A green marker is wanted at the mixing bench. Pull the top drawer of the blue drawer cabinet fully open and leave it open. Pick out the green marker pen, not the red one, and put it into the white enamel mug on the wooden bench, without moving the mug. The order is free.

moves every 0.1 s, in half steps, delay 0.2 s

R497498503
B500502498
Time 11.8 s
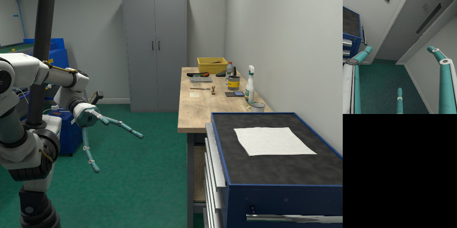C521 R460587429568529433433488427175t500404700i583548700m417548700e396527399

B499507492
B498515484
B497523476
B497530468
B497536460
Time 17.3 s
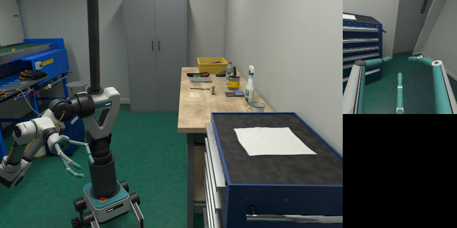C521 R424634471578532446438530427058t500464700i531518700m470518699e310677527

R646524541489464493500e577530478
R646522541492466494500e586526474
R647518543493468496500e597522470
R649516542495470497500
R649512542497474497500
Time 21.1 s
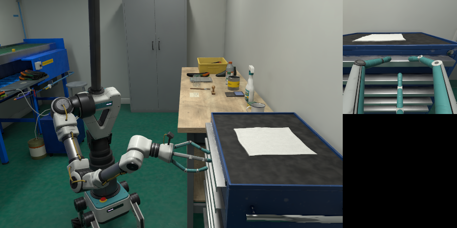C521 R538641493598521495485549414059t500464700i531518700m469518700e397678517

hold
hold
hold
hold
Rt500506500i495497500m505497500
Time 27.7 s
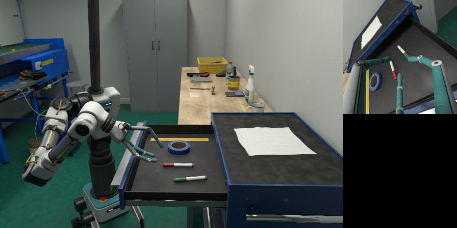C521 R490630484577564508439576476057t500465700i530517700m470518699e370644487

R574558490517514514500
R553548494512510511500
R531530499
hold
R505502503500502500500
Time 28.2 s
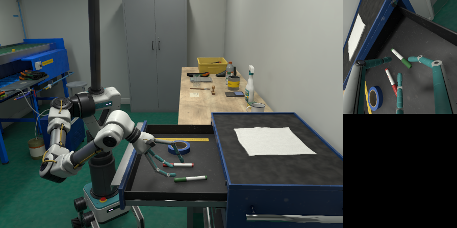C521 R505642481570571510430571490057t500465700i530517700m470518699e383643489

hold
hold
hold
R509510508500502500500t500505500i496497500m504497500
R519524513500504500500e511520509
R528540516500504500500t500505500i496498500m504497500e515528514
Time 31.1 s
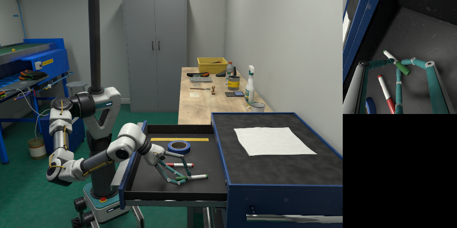C521 R513656484571571507430571493022t500475699i513504696m487504696e386650492

R499484502
R496468501
R485448500
R477430501
R473408500
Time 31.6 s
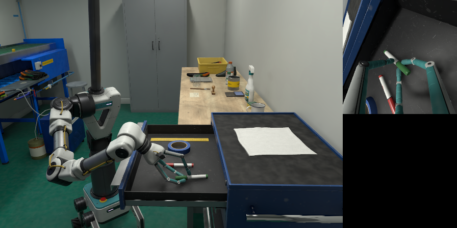C521 R512654483571571507430571493022t500475699i513504696m487504696e386649492

R477386501498498501500
R485364498494498502500e528422483
R493352498490494501500
R499354496475486501500
R500366494461478504500
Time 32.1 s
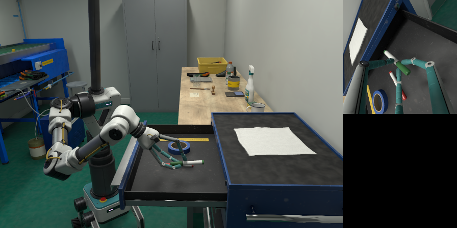C521 R508635483570571507430571492022t500475699i513504696m487504696e387638488

R500390494449472505500
R501414496445470506500
R500436494446468508500
R500446494447468510500
R501456496445466513500
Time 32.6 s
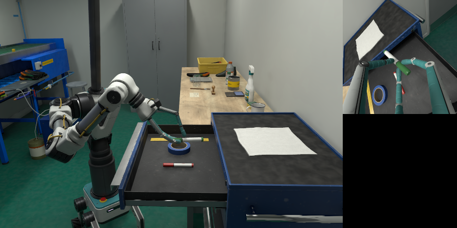C521 R507609480568573498431563464022t500475699i513504696m487504696e394617486

R501462496445466513500
R501468498446466515500
R501472496448466516500
R501474498449466518500
R501478498450466520500
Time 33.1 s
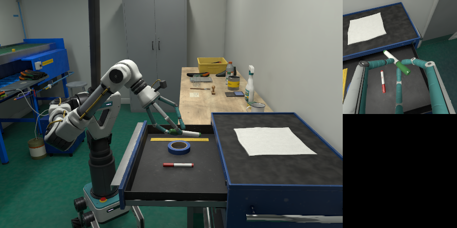C521 R507600478563576485440535428022t500475699i513504696m487504696e395604487

R501482498450466522500
R501484498451466524500
R501486498453466525500e509472510
R501488496453466525500
R503490497454466527500
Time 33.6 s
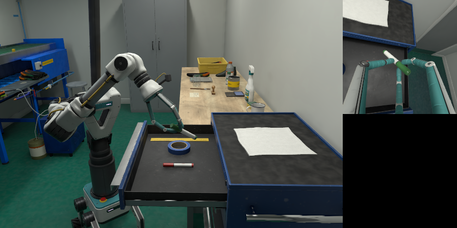C521 R507596475557577470461493408022t500475699i513504696m487504696e396594489

R503494495454466529500
R501496498457466530500
R501500498459468529500
R501502498465472528500
R502504499470476524500
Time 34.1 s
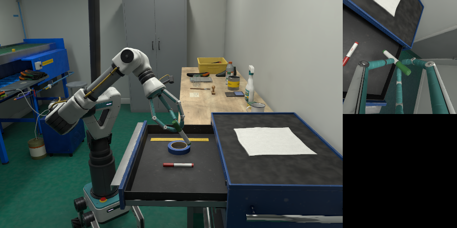C521 R507595473550576459490458410022t500475699i513504696m487504696e397588491

R502506499477482520500
R501508502481486514500
R501506502
R501504504495496504500
hold
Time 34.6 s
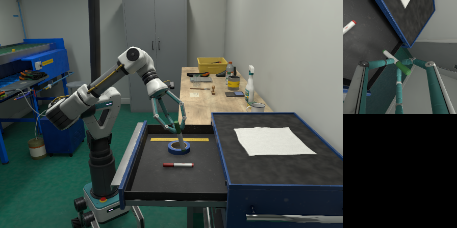C521 R507596472545575452509442419022t500475699i513504696m487504696e398585492

hold
hold
hold
B500501500
B500503505
B500508515
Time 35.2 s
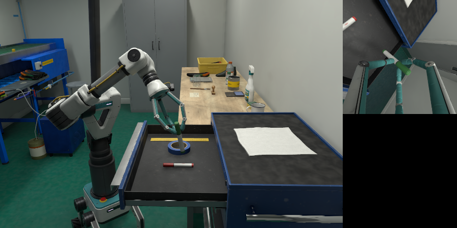C521 R507597472545575451512440421022t500475699i513504696m487504696e398585492

R504498505 B499513527
B499518538
B498522547
B498526556
B497530564
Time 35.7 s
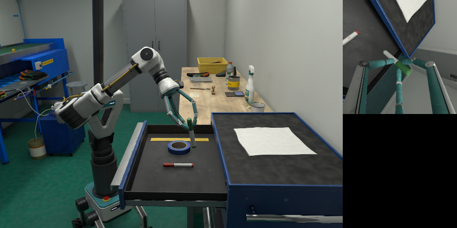C521 R526597488550575455519441422022t500475699i513504696m487504696e420585499

B497532570
B497534574
B497535577
B496536578
B496535577
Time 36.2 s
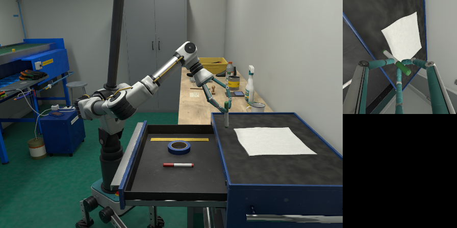C521 R569597540559575469539441430022t500475699i513504696m487504696e465585524

B496534575
B497533571
B497530565
B498527558
B498523549
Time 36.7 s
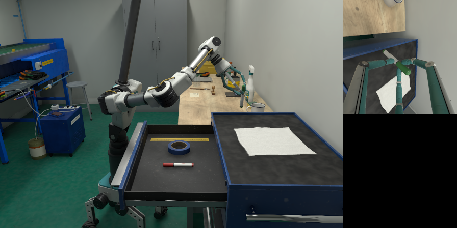C521 R600597607565575487557440443022t500475699i513504696m487504696e503585562

B499518540
B499513530
B499508519
hold
hold
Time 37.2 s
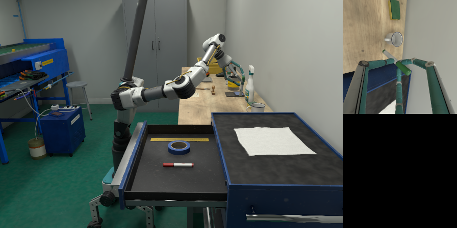C521 R608597646566575497565440452022t500475699i513504696m487504696e516585581

hold
hold
hold
hold
hold
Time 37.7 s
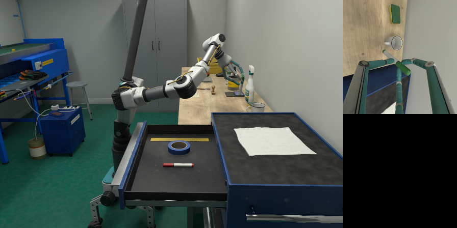C521 R608597648567575498565440453022t500475699i513504696m487504696e517586583

R514502506
R533508506
R557518510
R577524512
R596530514
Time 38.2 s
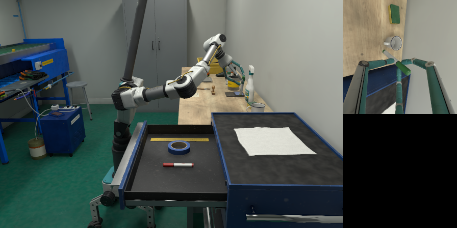C521 R610598648566575498565441453022t500475699i513504696m487504696e518586585

R610534516499502498500
R615544519
R608558519
R577580520
R544598520
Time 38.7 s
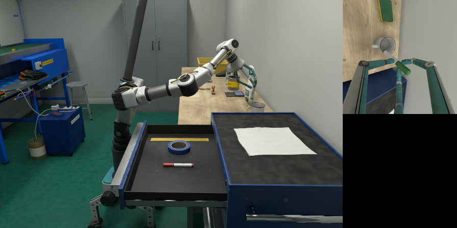C521 R633606651566575497565441453022t500475699i513504696m487504696e522587602

R515602521499500498500
R501590518
R496570514
R495552512
R495538510e504532501
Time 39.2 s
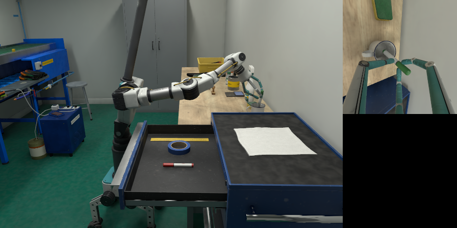C521 R641625655566575497565440453022t500475699i513504696m487504696e525597603

R496528507
R495516506
R497508503
hold
hold
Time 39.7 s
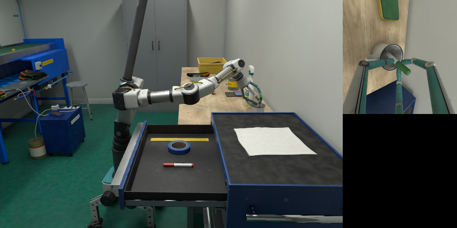C521 R640633656566575497565440453022t500475699i513504696m487504696e525601603

hold
Ri492499498m509499498
R496494501i497500499m503500499
R495478497i501500500m499500500
R493458492t500498500i501501500m499501500
R490430486i501501500m499501500
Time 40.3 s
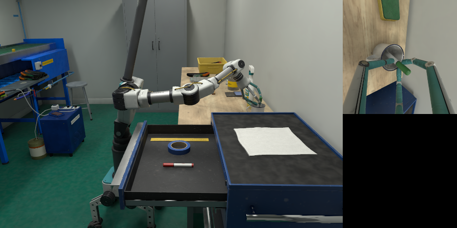C521 R640633656566575497565440453023t500475699i513504697m487504697e525601603

R483412484t500501500
R471398486
R460394491i501501500m499501500
R453396498i505504501m496504501
R450402501i506506502m495505502
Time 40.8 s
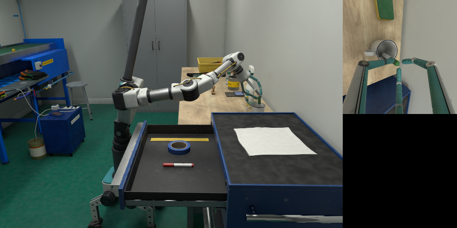C521 R637617653567575497565440453025t500475699i515505697m485506697e523592601

R453416504m495505502
R461434504i503503501
R476458503i501502501m498502501
Ri501501501
hold
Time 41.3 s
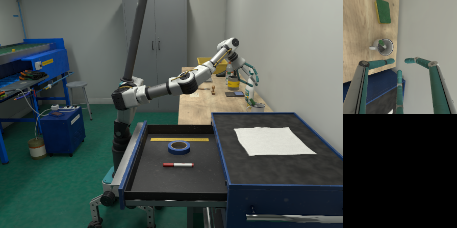C521 R628600653567574497565440453036t500475699i521512699m479511699e521583599

hold
hold
hold
R497498503
hold
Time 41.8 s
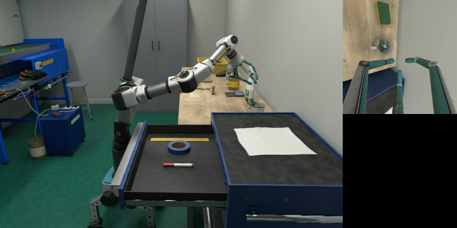C521 R627598653566575497565440453037t500475699i522512700m478512700e521582599

hold
hold
hold
hold
hold
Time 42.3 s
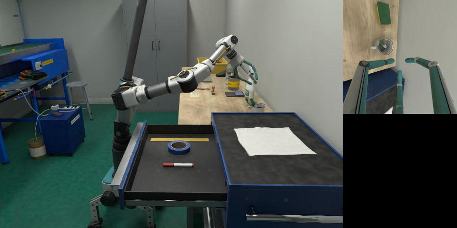C521 R627598653566575497565440453037t500475699i522512700m478512700e521582599

done
